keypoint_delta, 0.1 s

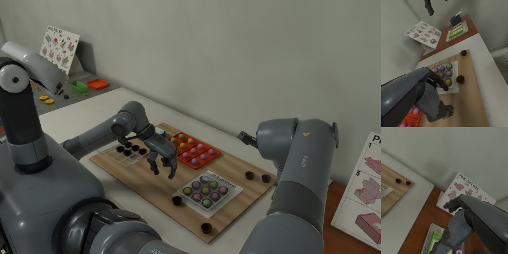R 230 507 583, -1 100 -1, 81 1 59, 96, tips 17 -13 122, 29 106 123, 6 107 125, -18 107 121. L -93 665 877, -1 100 0, -97 -1 24, 20, tips 17 -21 123, 26 -72 125, 6 -44 75, -13 -41 66. Camera 750, 0 49 87, 100 1 0

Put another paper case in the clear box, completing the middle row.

R500500500500500500500500500 L531508459502501504499500495t500500500i500500500m500500500r500500499
